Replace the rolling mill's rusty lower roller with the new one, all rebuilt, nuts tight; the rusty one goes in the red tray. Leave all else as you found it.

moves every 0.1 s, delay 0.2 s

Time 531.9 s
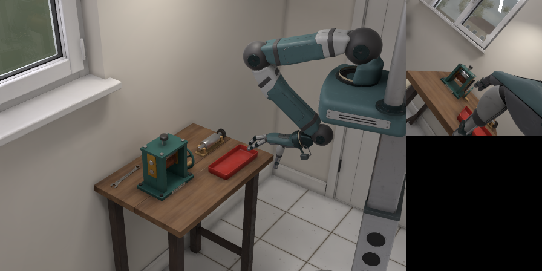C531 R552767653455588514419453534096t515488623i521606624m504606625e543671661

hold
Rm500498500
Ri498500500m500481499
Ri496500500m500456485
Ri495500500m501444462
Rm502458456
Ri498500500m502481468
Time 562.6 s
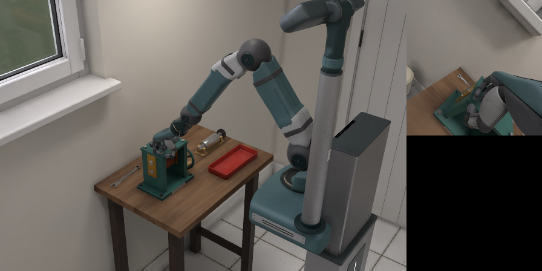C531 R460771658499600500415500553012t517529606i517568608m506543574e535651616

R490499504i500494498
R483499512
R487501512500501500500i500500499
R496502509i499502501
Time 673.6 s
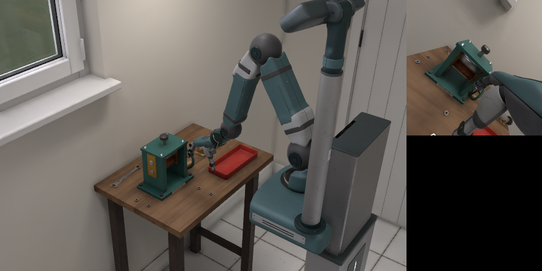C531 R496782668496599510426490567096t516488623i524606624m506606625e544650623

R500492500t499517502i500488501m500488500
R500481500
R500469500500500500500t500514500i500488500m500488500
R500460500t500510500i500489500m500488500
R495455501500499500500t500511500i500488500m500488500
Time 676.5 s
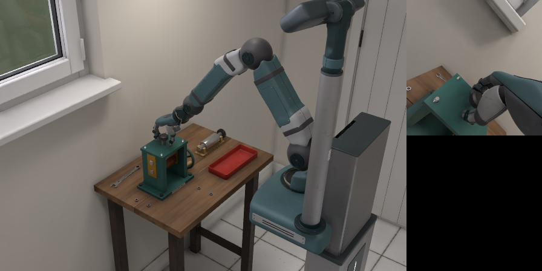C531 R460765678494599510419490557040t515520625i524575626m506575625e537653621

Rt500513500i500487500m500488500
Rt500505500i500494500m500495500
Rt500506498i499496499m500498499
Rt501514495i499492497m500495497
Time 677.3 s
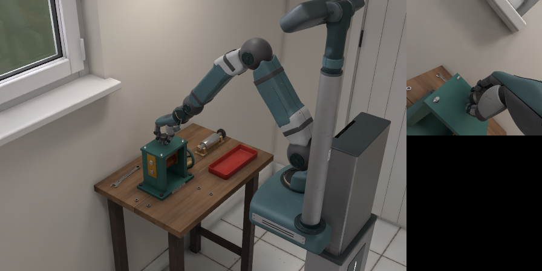C531 R460765678495599510419490557011t516536623i524562625m506562624e537653621

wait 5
R500498500
hold
hold
R500495499t501519493i498489496m499491496
R500493499t502521491i497487495m499490495
R499490500t502523490m499489495
R499488500
R500486499
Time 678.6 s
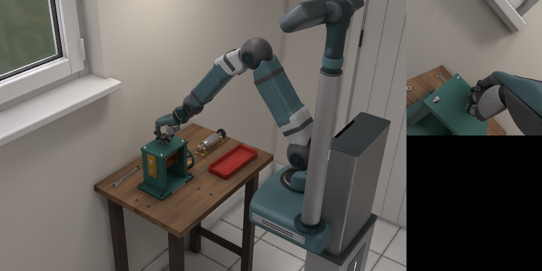C531 R460765678495599510419490557011t516536623i524562625m506561624e537652621

R501480499
R501479499
R500482499
R500490499
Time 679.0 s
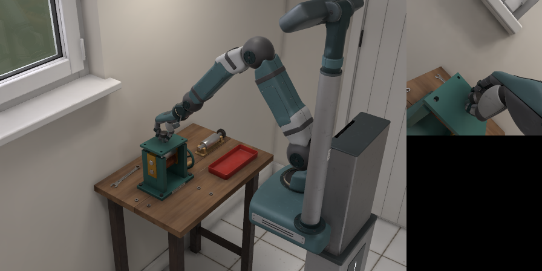C531 R460761678495599510419490557010t516536623i523562625m506561624e539651620

hold
hold
hold
hold
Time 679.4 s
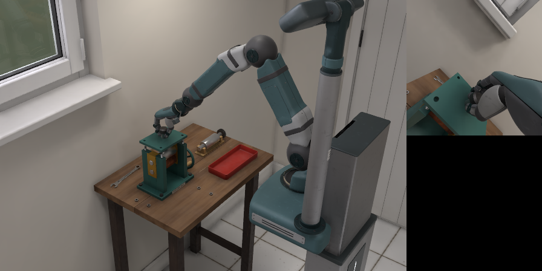C531 R460758678495599510419490557010t516536623i523562625m506561624e540650619

hold
hold
R502495499
hold
hold
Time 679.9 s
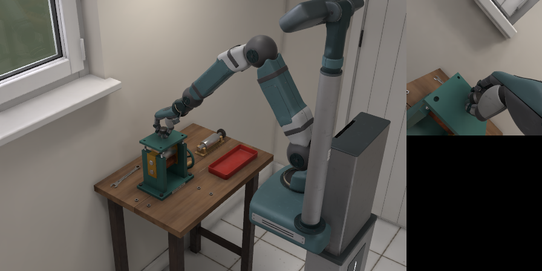C531 R460758678495599510419490557010t516536623i523562625m506561624e540650619

hold
R502488494t501522490
R505481486500499501500
R510484473500497501500
R513492462500496500500
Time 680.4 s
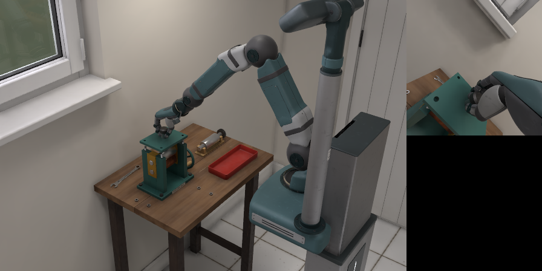C531 R460757677495599509419490557010t516536623i523562625m506561624e541649618

R514497458499496500500
R514497458499496501500
R515498458499495501500
R514498457499495500500
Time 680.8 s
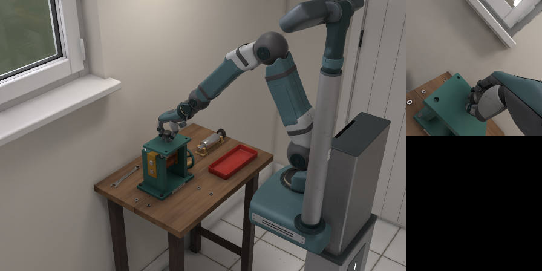C531 R465754663493599509416490553010t515536623i523562625m506561624e548644610

R513500457498495500500
R513503459499495501500
R511514466499495501500
R508525474499496500500
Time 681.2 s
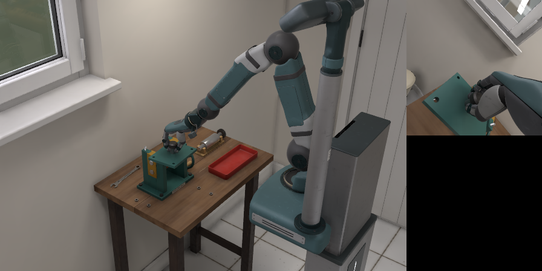C531 R472755646492599507412490547010t515536623i523562625m506561624e554640603

R504536485
R501539494
R500540498
R500539499
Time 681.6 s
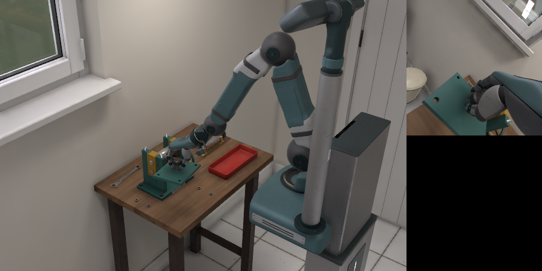C531 R475767635491599505410490542010t515536623i523562624m506561624e549642603

R500539499
R501539499
R501538499
R501534500
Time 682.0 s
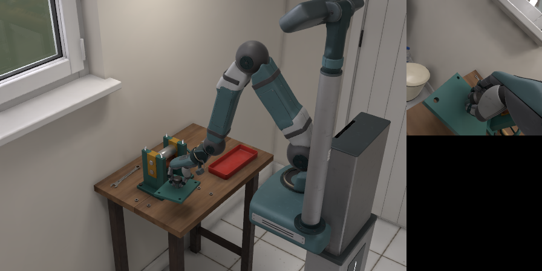C531 R475786634491599505410490542010t515536623i523562624m506561624e531652612

R501525499
R501516499
R501510499
R501507500
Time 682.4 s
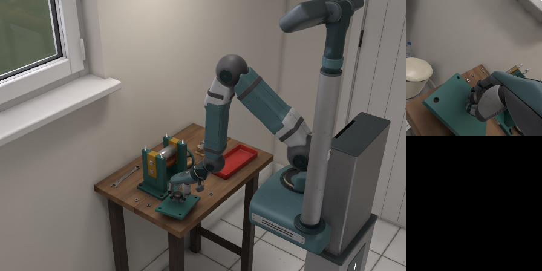C531 R475803634491599505410490542010t515536623i523562624m506561624e518666618

R501505500
R501505499
R501502499
R501498499500500500500
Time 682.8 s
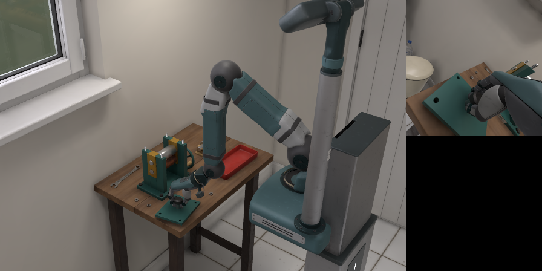C531 R475808634491599505410490542010t515536623i523562624m506561624e515671620

hold
hold
R500496500
hold
R500496499
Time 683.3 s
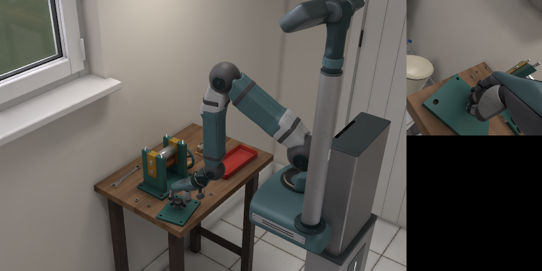C531 R475809634491599505410490542010t515536622i523562624m506561624e514672620

hold
R500500499t501520492i498489496
Rt500509497i499495499m500496498
Rt500499500i500501500m500501500
Rt500497500i500503500m500503500
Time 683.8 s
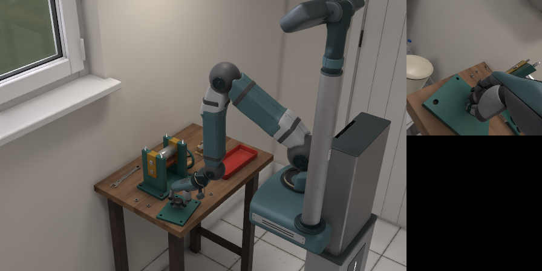C531 R475809635491599506410489542010t515536622i523562624m506561624e514672620

Rt500496500i500504500m500504500
Rt500485501i500513500m500514501
Rt500480501i500518500m500518501
Rt500484501i500513500m501514501
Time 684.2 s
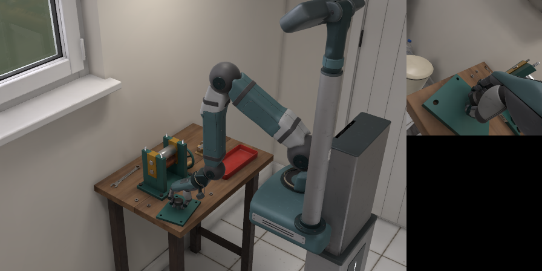C531 R475809635491599505410490542018t515532623i524566625m505565624e514672620

hold
Rm501501500
hold
hold
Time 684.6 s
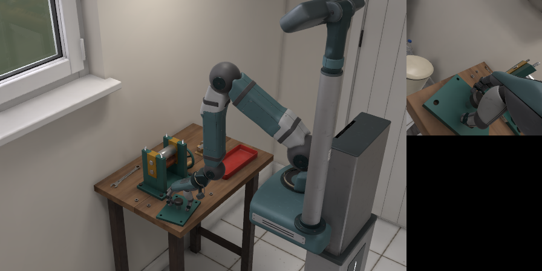C531 R475809634491599505410490542051t515515624i524581625m506580625e514672620

Rt500499500
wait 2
R500489499
R500477499
R502464500
R503455500501499499500
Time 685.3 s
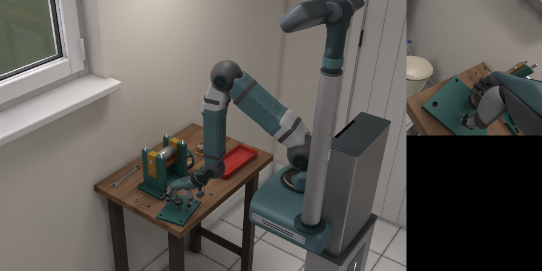C531 R475806634491599505410490542052t515513624i524581625m507580625e515670619

R507453499503495495500
R512456498505491492500
R515460497506489490500
R516463497506488490500
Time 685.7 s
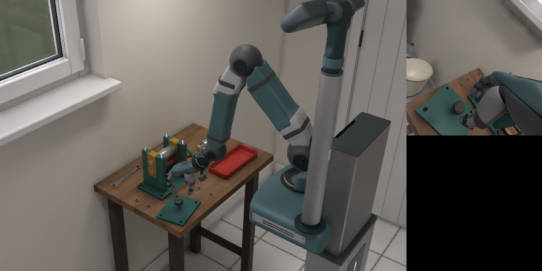C531 R478787634495600508407492537052t515513624i524581625m507580625e529655613

R516465497506488489500
R516465497505487489500
R516465497505487490500
R516465497505486490500
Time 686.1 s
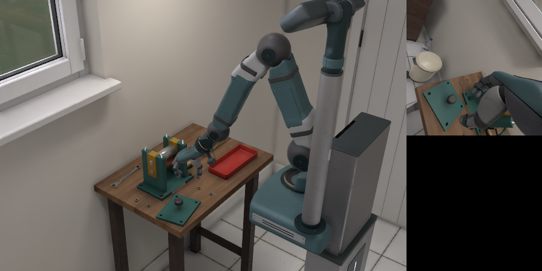C531 R485771633508598517402504519052t515513624i524581625m507580625e548642604

R517465497505486490500
R516465497504486490500
R516466497504486490500
R515469498503487491500
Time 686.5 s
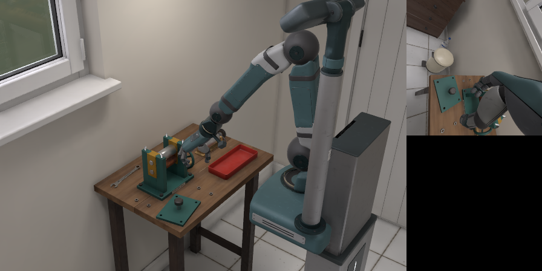C531 R493756632517595528402518500052t515513624i524581625m507580625e565637595

R512475499502490493500
R508482499501493495500
R504491500501496497500
hold
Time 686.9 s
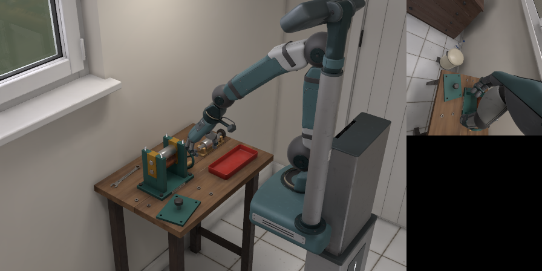C531 R499743631522591536406529484052t515513624i524581625m507580625e578636589

hold
hold
hold
hold
R499500501
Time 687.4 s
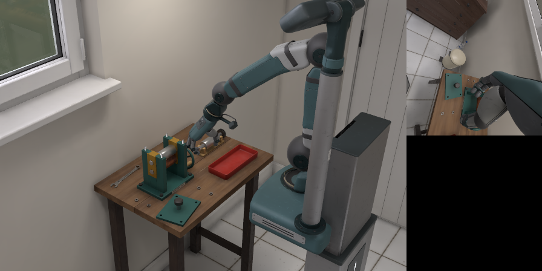C531 R500742631523590537407531482052t515513624i524581625m507580625e580636588

hold
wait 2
B500500498
B500500493
B500500486
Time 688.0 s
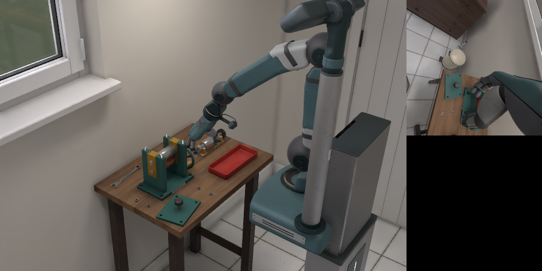C531 R499742631523590537407531482052t515513624i524581625m507580625e580636588

B500500478
B500500470
B500500462
B500500456
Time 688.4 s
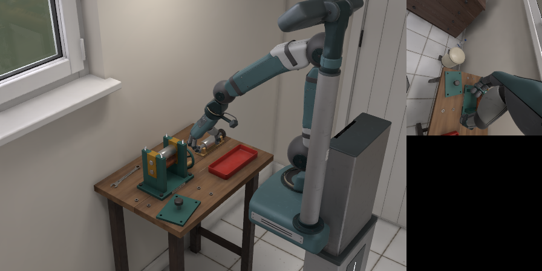C531 R501742635524590536406531486052t515513624i524581625m507580625e580636589

R500500501 B500500450
B500500445
B500500439
B500500433
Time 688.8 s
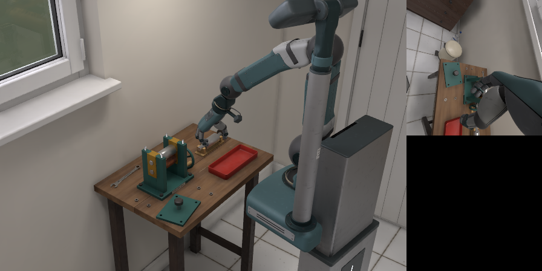C531 R509742645529590532405531498052t515513624i524581625m507580625e581636590

B500500429
R501500500500501500500 B500500426
B500500422
B500500420
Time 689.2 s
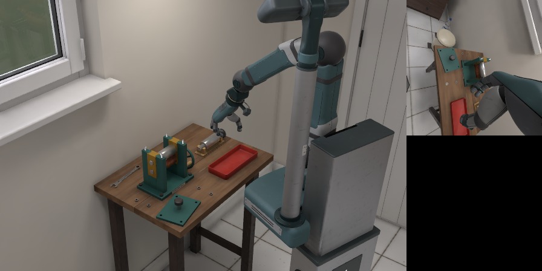C531 R523742660535590526406531517052t515513624i524581625m507580625e583636591

B500500418
B500500417
B500500417
B500500416
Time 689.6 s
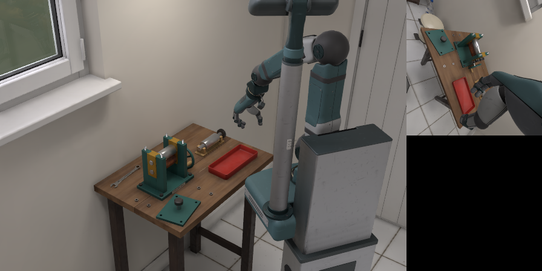C531 R544742673540590517413531539052t515513624i524581625m507580625e586636592

B500500418
B500500419
B500500422
B500500424
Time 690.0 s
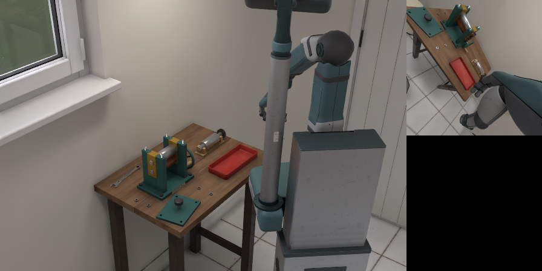C531 R569742681543590506426531560052t515513624i524581625m507580625e589636592

B500500428
B500500433
B500500438
R500500500 B500500444
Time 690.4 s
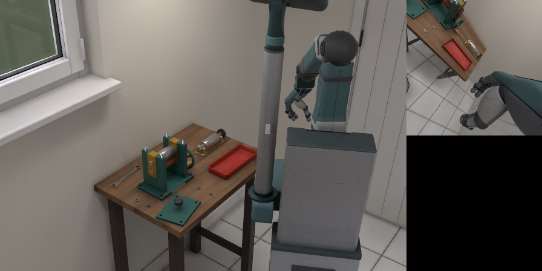C531 R592742683543590496442531575052t515513624i524581625m507580625e591636592

B500500449
B500500455
B500500462
B500500469
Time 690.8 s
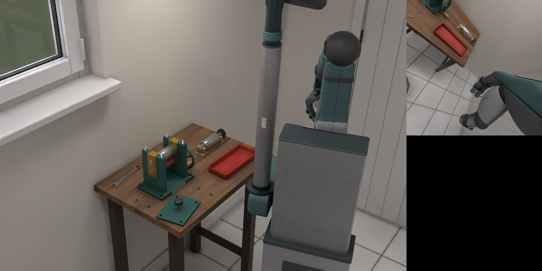C531 R610742681541590489456531584052t515513624i524581625m507580625e593636591

B500500477
R499500500 B500500484
R499500500500499500500 B500500491
B502500497
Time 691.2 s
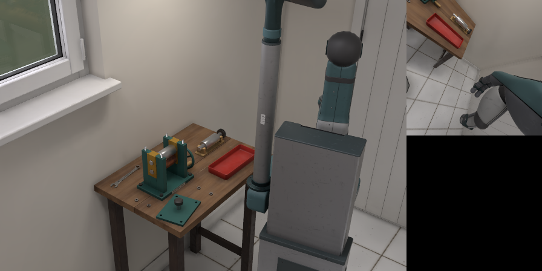C531 R620742678540590485464531588052t515513624i524581625m507580625e594636591

B508500501
B516500501
B525500501
B533500500
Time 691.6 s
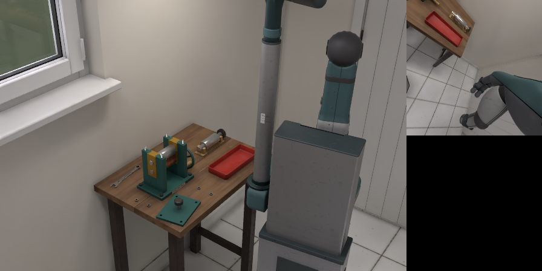C531 R621742678540590485465531588052t515513624i524581625m507580625e595636592

B541500500
B547500501
B553500501
B559500501
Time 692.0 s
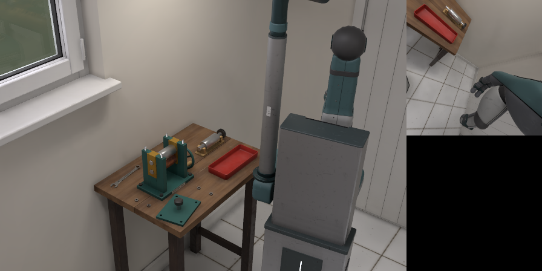C531 R628742691540590485465531588052t515513624i524581625m507580625e601636604

B563500500
B567500500
B569500500
B570500501
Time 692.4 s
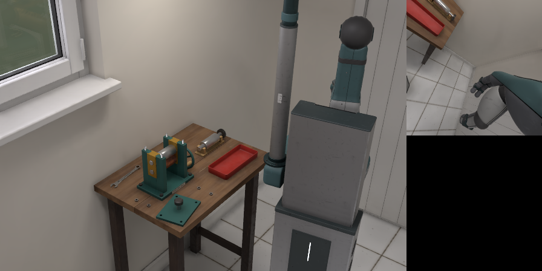C531 R639742713540590485465531588052t515513624i524581625m507580625e612636626

B570500501
B570500501
B568500501
B564500501
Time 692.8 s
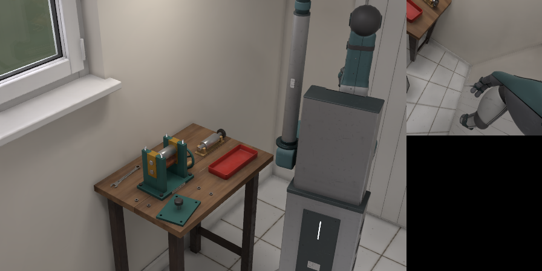C531 R652742740540590485464531588052t515513624i524581625m507580625e626636653

B560500500
B556500500
B550500500
B543500501
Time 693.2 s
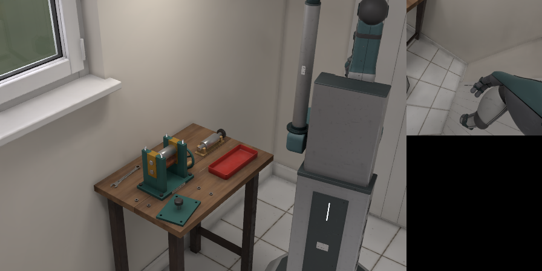C531 R665742766540590485464531588052t515513624i524581625m507580625e639636678

B536500501
B528500500
B520500500
B511500500
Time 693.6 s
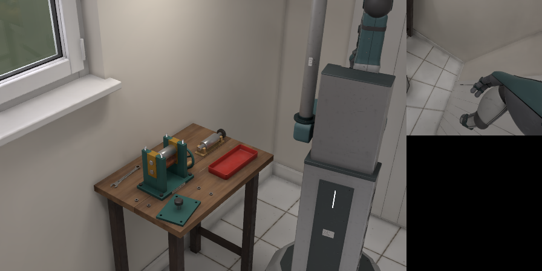C531 R674742783540590485464531588052t515513624i524581625m507580625e647636696

B504500501
B500500504
B500500510
B501500517
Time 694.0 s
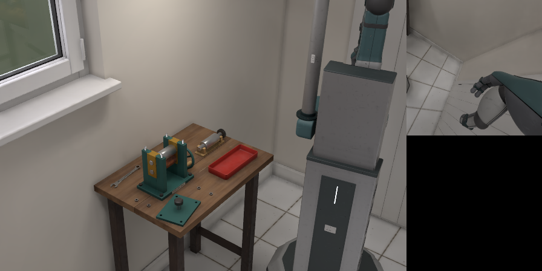C531 R676742788540590485464531588052t515513624i524581625m507580625e650636701

B502500523
B502500529
B502500534
R499500500 B502500539
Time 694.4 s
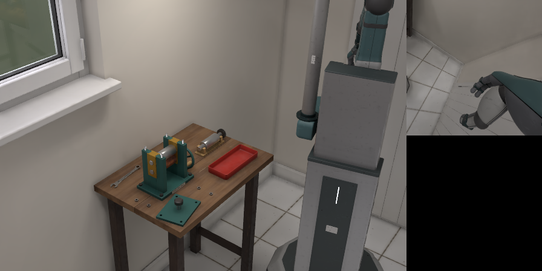C531 R672742790541590487460531586052t515513624i524581625m507580625e650636702

B503500545
B504500550
B504500555
B504500559
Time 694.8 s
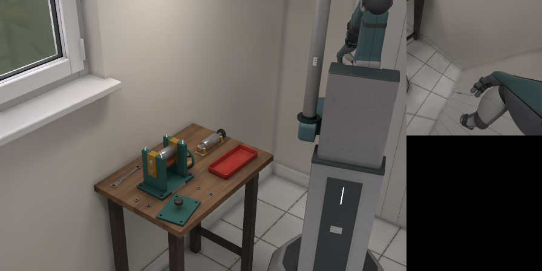C531 R660742793542590492450531581052t515513624i524581625m507580625e649636703

B504500563
B504500567
B505501571
B505501575
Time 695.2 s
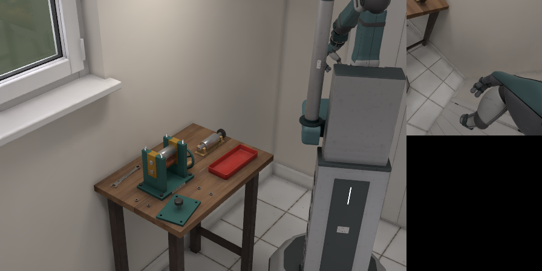C531 R643742796543590499437531571052t515513624i524581625m507580625e647636705

R499500501 B505501578
B505501579
B506501581
B506501583
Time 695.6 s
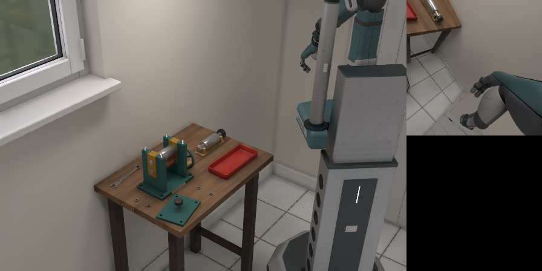C531 R620742795542590509422531555052t515513624i524581625m507580625e645636708

B506501584
B506501585
B505501585
B505501585
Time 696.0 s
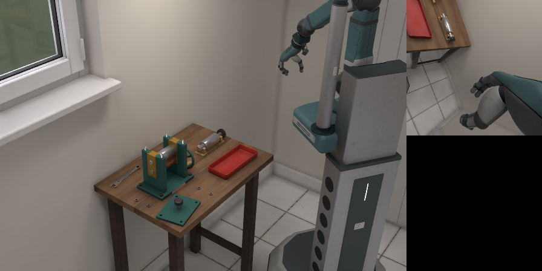C531 R595742788539590519411531534052t515513624i524581625m507580625e641636710

B506501584
B506501584
R500500500 B505501582
B505501581
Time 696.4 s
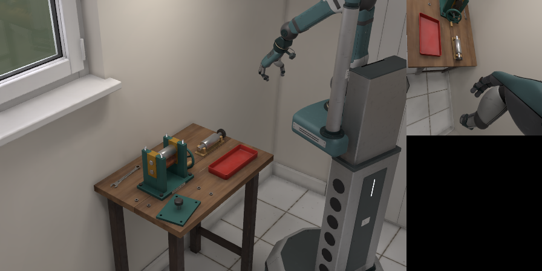C531 R573742775532590528405531510052t515513624i524581625m507580625e637636711

B505501578
B505501575
B504501572
B504501569
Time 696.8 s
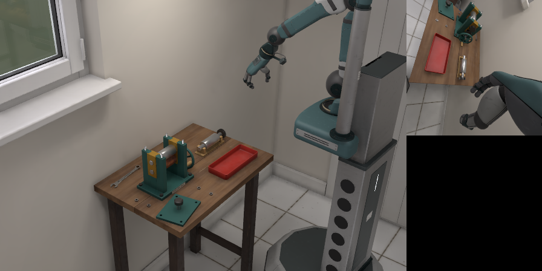C531 R555742757525590535406531486052t515513624i524581625m507580625e634636711

B504501565
B504501562
B504501557
B503501552
